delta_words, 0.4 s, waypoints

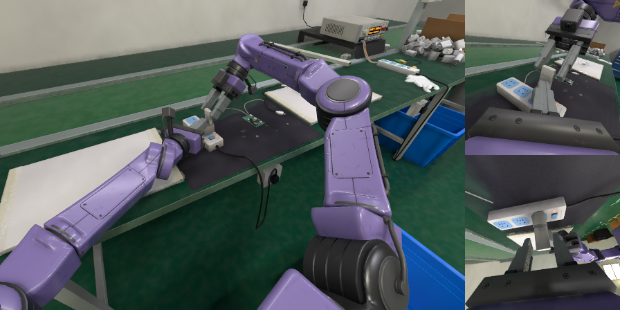R -67 331 577, -57 70 -42, 59 0 -80, 42. L -92 358 546, 38 11 92, 92 0 -38, 0. Camera 433, 0 67 75, 100 0 0

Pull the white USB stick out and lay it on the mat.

R right 1 down 16 away 1 tipaway 0 L down 12 tipnear 2 tipleft 1
